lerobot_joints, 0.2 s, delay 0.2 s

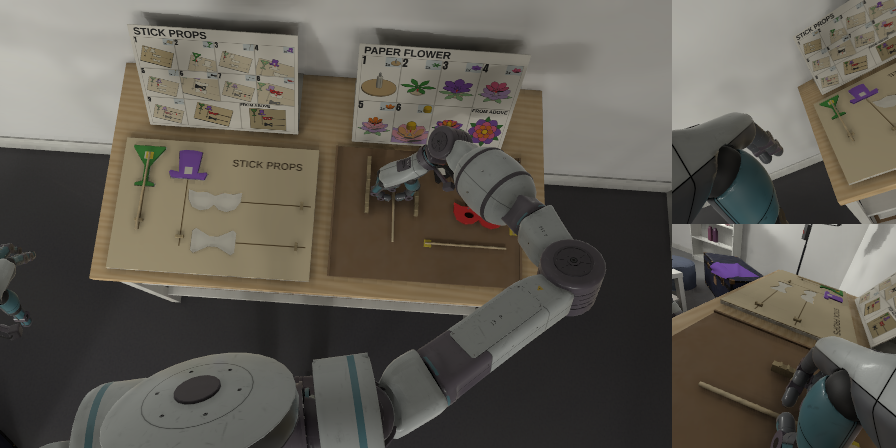R joints 100 69 -105 90 130 -61 -74, 573 -398 14, -27 4 -96, 18 98 -1, 0, tips 25 43 133, 27 73 136, 9 54 93. L joints 67 124 -59 144 70 -35 44, 403 465 271, 0 0 -100, -100 0 0, 119, tips 21 14 152, 30 -130 154, 6 -130 154. Torso joints 480. Base. Camera 162 -167 1504, 23 -4 -97, -13 -99 1
{"right_j1.pos": 99.6, "right_j2.pos": 68.7, "right_j3.pos": -105.0, "right_j4.pos": 89.8, "right_j5.pos": 129.6, "right_j6.pos": -60.8, "right_j7.pos": -73.6, "right_grip.pos": 0, "right_thumb_x.pos": 24.5, "right_thumb_y.pos": 43.4, "right_thumb_z.pos": 133.1, "right_index_x.pos": 27.0, "right_index_y.pos": 73.3, "right_index_z.pos": 135.5, "right_middle_x.pos": 8.9, "right_middle_y.pos": 54.5, "right_middle_z.pos": 92.9, "left_j1.pos": 67.0, "left_j2.pos": 123.6, "left_j3.pos": -58.8, "left_j4.pos": 143.8, "left_j5.pos": 69.7, "left_j6.pos": -34.6, "left_j7.pos": 43.7, "left_grip.pos": 100, "left_thumb_x.pos": 21.4, "left_thumb_y.pos": 13.5, "left_thumb_z.pos": 151.9, "left_index_x.pos": 29.9, "left_index_y.pos": -129.6, "left_index_z.pos": 153.6, "left_middle_x.pos": 5.8, "left_middle_y.pos": -130.1, "left_middle_z.pos": 154.5, "t1.pos": 480.2, "forward.pos": 0.0, "left.pos": 0.0, "turn_left.pos": 0.0}

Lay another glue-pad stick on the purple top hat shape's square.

{"right_j1.pos": 98.6, "right_j2.pos": 68.3, "right_j3.pos": -104.9, "right_j4.pos": 89.2, "right_j5.pos": 129.7, "right_j6.pos": -60.3, "right_j7.pos": -74.3, "right_grip.pos": 0, "right_thumb_x.pos": 24.5, "right_thumb_y.pos": 43.4, "right_thumb_z.pos": 133.1, "right_index_x.pos": 27.0, "right_index_y.pos": 73.8, "right_index_z.pos": 134.8, "right_middle_x.pos": 8.9, "right_middle_y.pos": 54.5, "right_middle_z.pos": 92.9, "left_j1.pos": 67.0, "left_j2.pos": 123.6, "left_j3.pos": -58.9, "left_j4.pos": 143.8, "left_j5.pos": 69.8, "left_j6.pos": -34.6, "left_j7.pos": 43.7, "left_grip.pos": 100, "left_thumb_x.pos": 21.4, "left_thumb_y.pos": 13.5, "left_thumb_z.pos": 151.9, "left_index_x.pos": 29.9, "left_index_y.pos": -129.6, "left_index_z.pos": 153.6, "left_middle_x.pos": 5.8, "left_middle_y.pos": -130.1, "left_middle_z.pos": 154.5, "t1.pos": 480.2, "forward.pos": 0.0, "left.pos": 0.0, "turn_left.pos": 0.0}
